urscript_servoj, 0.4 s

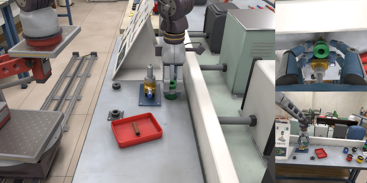R joints 30 49 80 0 51 56, 875 -330 43, 0 0 -100, 7 -100 0, 47, tips 18 -32 147, 18 32 147, -18 32 147, -18 -32 147. Torso joints 370. Base. Camera 866 -1019 463, -12 83 -54, 99 13 -2
servoj([0.5181, 0.8550, 1.3896, -0.0025, 0.8919, 0.9855])
rq_move(160)
set_thumb([0.018, -0.032, 0.147])
set_index([0.018, 0.032, 0.147])
set_middle([-0.018, 0.032, 0.147])
set_ring([-0.018, -0.032, 0.147])
set_torso([0.370])
set_base([0.000, 0.000, 0.0000])

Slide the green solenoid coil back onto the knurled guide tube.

servoj([0.5181, 0.8538, 1.3908, -0.0024, 0.8907, 0.9855])
rq_move(181)
set_thumb([0.018, -0.027, 0.147])
set_index([0.018, 0.025, 0.147])
set_middle([-0.018, 0.026, 0.147])
set_ring([-0.018, -0.027, 0.147])
set_base([0.000, 0.000, -0.0001])
